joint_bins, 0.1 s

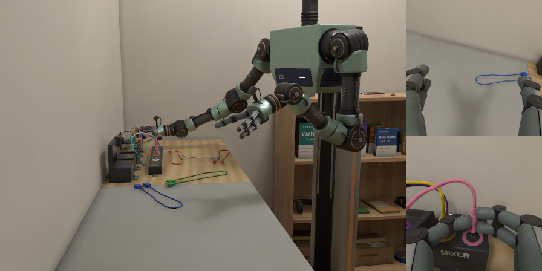R joints 6 41 50 10 22 116, 596 -656 887, 97 -25 -8, -24 -96 11, 3, tips 0 -11 129, 12 9 130, -12 9 131. L joints -9 -1 137 0 -62 90, 532 235 1035, 91 0 -41, 0 -100 0, 126, tips 0 75 145, 12 -74 147, -12 -74 147. Torso joints 736. Base. Camera 1121 1326 1228, -41 -90 -17, -91 42 -1

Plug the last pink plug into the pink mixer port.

128 128 128 128 128 128 0 128 128 128 128 128 128 128 128 128 128 128 128 128 128 128 255 128 128 128 128 128 128 128 128 128 128 128 128 128
